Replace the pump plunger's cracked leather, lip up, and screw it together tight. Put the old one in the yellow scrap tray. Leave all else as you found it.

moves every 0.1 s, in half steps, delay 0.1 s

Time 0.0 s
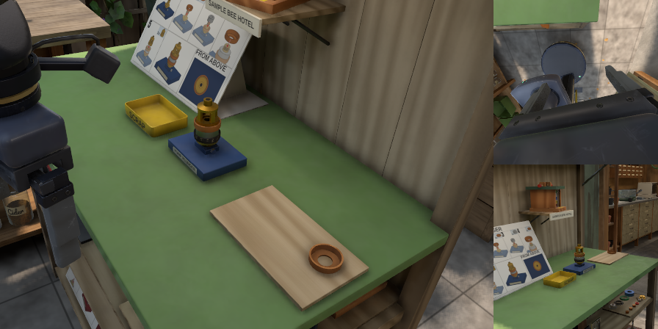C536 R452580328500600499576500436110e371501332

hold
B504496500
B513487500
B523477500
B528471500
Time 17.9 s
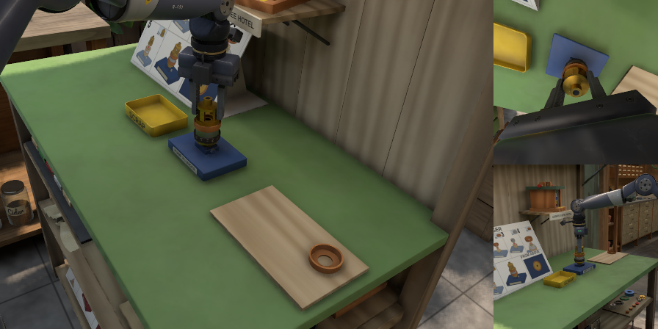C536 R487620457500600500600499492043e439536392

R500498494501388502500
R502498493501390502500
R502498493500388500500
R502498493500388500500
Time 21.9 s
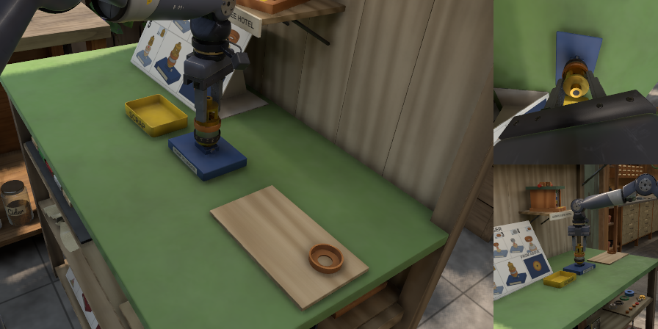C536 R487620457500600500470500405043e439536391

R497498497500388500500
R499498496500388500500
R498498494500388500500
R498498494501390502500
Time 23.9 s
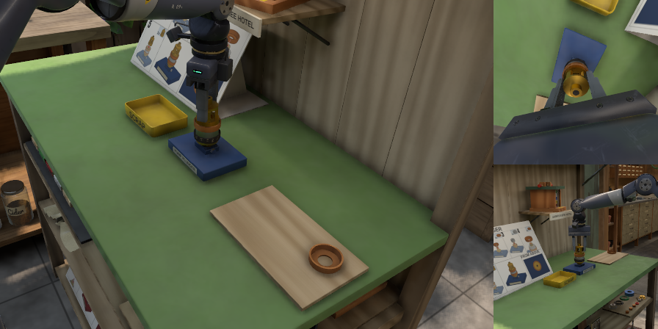C536 R486619457500600500529500596043e439536391

hold
hold
hold
R499498498500508500500
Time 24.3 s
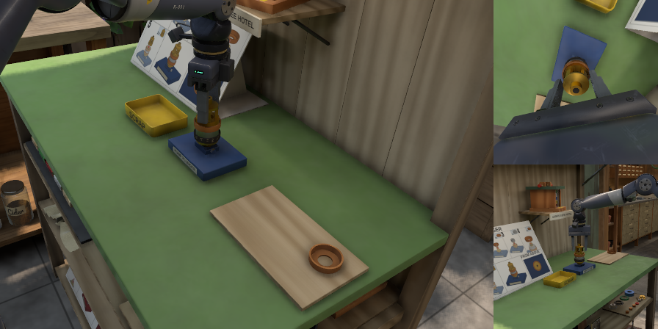C536 R487619456500600500530500595053e440536391

R499498498500546500500
R499498498500588500500
R499498498500610500500
R499498498500612500500
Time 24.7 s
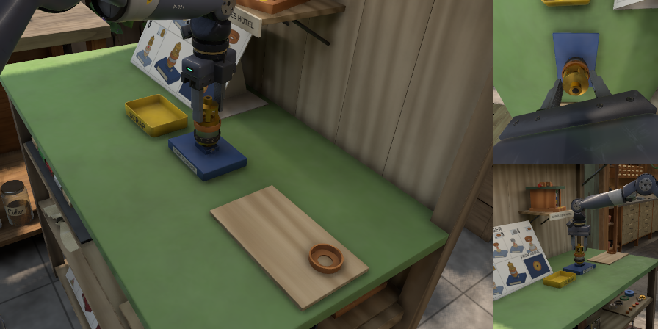C536 R487619457500600500568500573053e440536391

R499500498500612500500
R499500498500610500500
R499498498498612501500
R499498498498612501500
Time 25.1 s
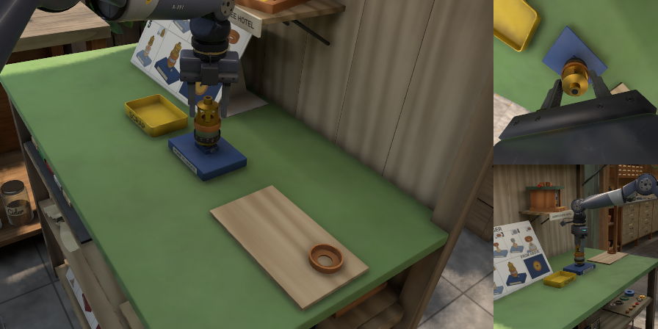C536 R487619457500600500599500487053e439536391

R499498498500612500500
R499498498500612500500
R499498496500612500500
R499500498500612500500
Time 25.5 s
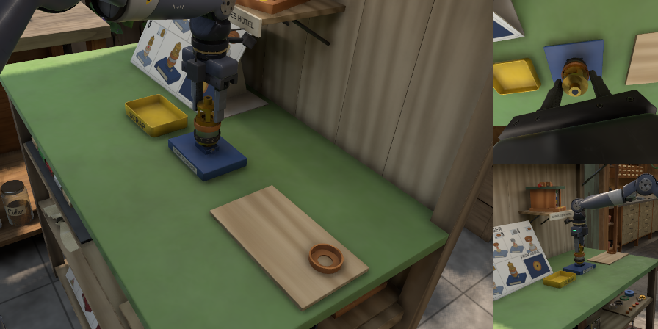C536 R487619457500600500556500417053e439536391

R499498498500612500500
R499498498500612500500
R499498498500612500500
R499498498500612500500
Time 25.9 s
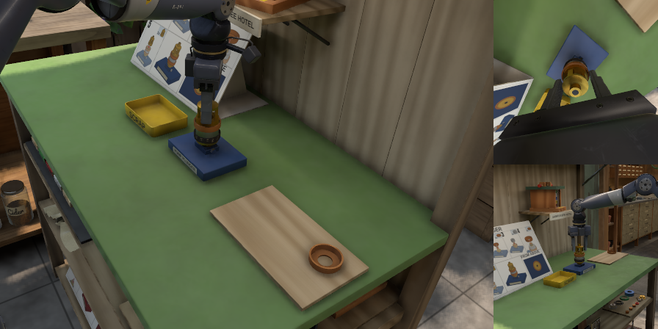C536 R487619457500600500476500403053e439536391

R499498498500612500500
R501498497500604500460
R501498497500564500460
R499498496500524500460
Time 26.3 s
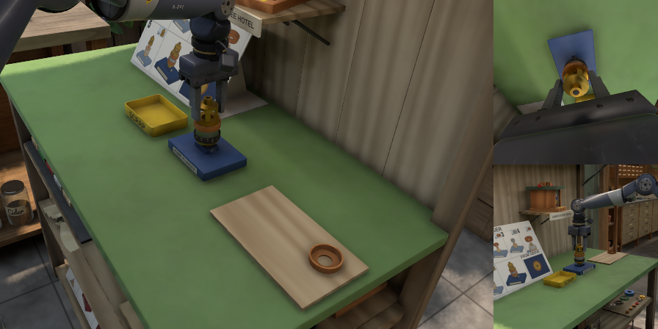C536 R487619457500600500419500441043e439536391

R499498498500504500460
R499498498500492500490
R499498498500452500490
R499498498500410500490
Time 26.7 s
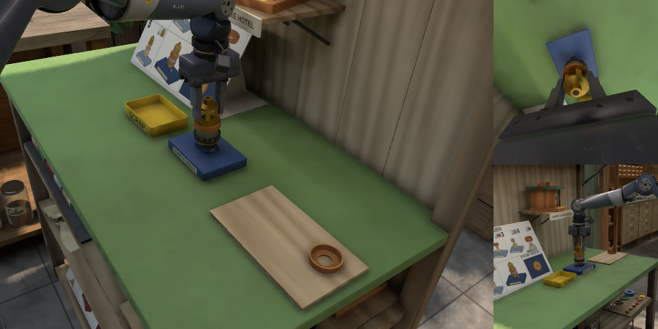C536 R487619457500600500427500431043e439536391

R499498498502392499500
R499498498502388499500
R499498496502388499500
R497498497502388499500
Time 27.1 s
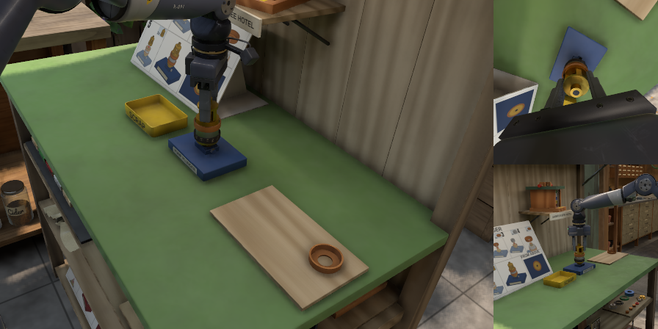C536 R487619457500600499501499400043e439536392

R497498497503388501500
R498498494501390502500
R498498494501388502500
R498498494501388502500
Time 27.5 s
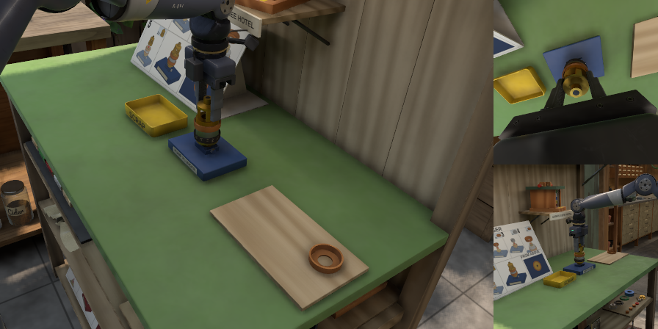C536 R487619457501600499576499435043e439536392

R498498494501388502500
R498498494501388502500
R500498494501388502500
R500498494501388502500
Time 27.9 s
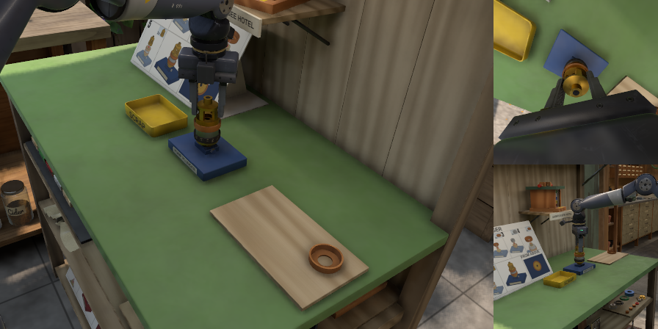C536 R487619457501600500599499513043e439536392

R500498494501388502500
R502498493499388503500
R502498493498390501500
R502498493500396500500
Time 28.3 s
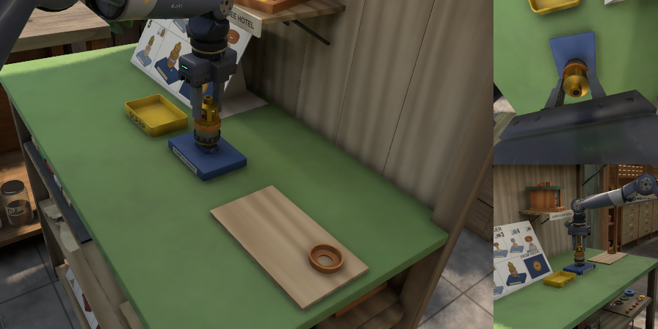C536 R486619457500600500556500583043e439536391

R502498493500434500500
hold
hold
hold
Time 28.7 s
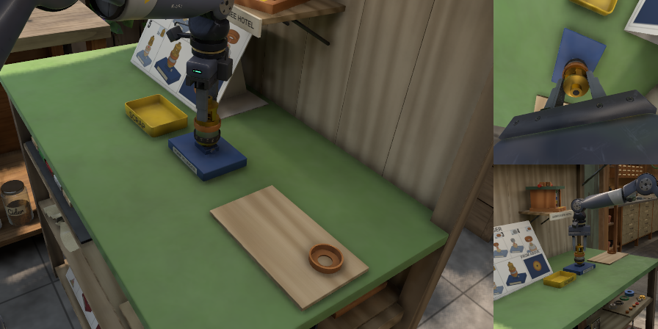C536 R486619457500600500530500596043e439536391

R504498494500500500510
hold
hold
hold
R499500498500526500500
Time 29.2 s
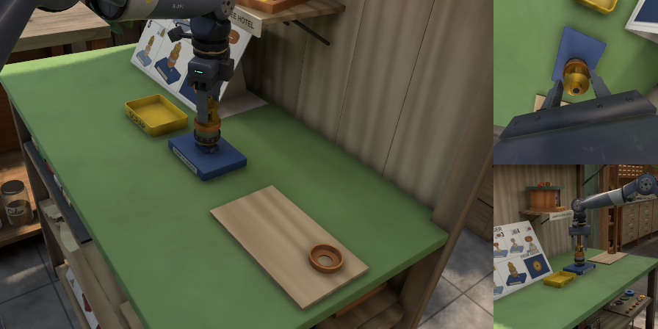C536 R487619456500600500529500596053e439536391

R499500498498570501500
R499498498498602501500
R499498498500610500500
R499498498500612500500
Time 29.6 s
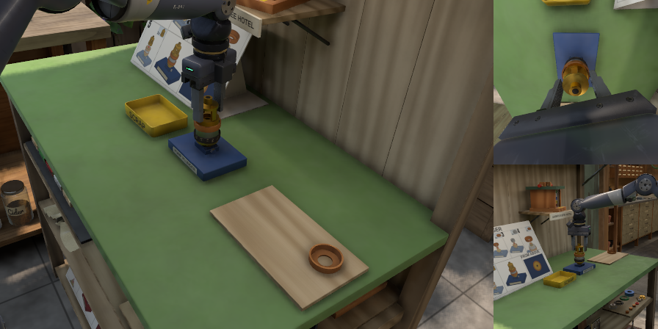C536 R487619457500600500576500565053e439536391

R499498498500612500500
R499498498500612500500
R499498498500612500500
R499498498500612500500
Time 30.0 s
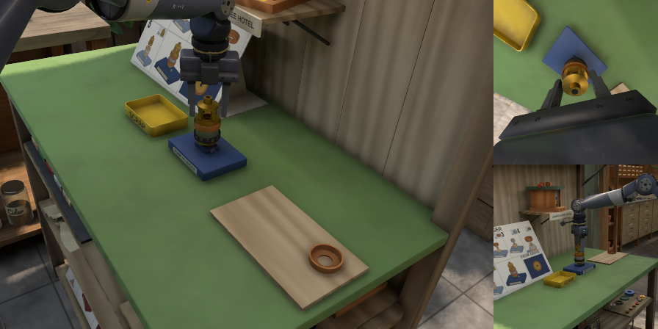C536 R487619457500600500599500487053e439536391

R499498498500612500500
R499498496500612500500
R499498496498612501500
R499498498500612500500
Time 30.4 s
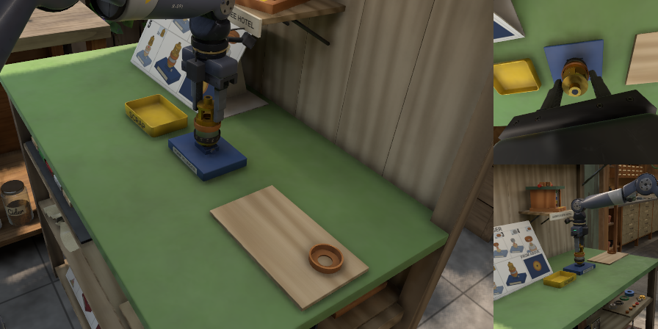C536 R487619456500600500556500417053e439536391

R500500500500612500500
R499498498500610500500
R499498498500610500500
R499498498500614500500
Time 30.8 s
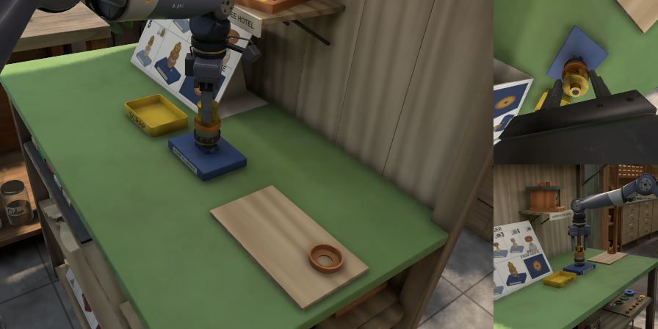C536 R487619457500600500476500403053e439536391

R499498498500612500500
R501498497500588500460
R501498497500542500460
R499500496500510500460
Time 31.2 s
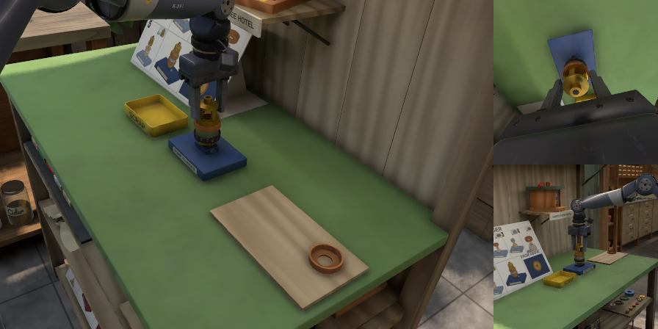C536 R487619457500600500419500442046e439536391

R499498498502500499460
R499498498500500500490
R499498498500500500490
R499498498500474500490
